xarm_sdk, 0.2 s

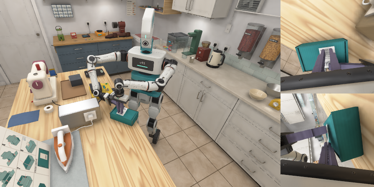R 482 -25 81, 8 98 -17, -38 -13 -92, 0. L 540 -15 81, 0 0 -100, 0 -100 0, 16. Base. Camera 1253 421 874, -75 -29 -59, -39 92 4
right.set_servo_cartesian([481.9, -24.5, 80.5, -100.4, 21.1, -8.4])
right.set_gripper_position(1)
left.set_servo_cartesian([540.0, -14.9, 81.4, 179.9, -0.2, -0.1])
left.set_gripper_position(107)
base.move(0.0, 0.0, 0.0)

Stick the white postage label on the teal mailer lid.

right.set_servo_cartesian([481.9, -24.9, 80.7, -100.4, 21.1, -8.4])
right.set_gripper_position(0)
left.set_servo_cartesian([540.0, -15.0, 70.4, 180.1, 0.0, -0.1])
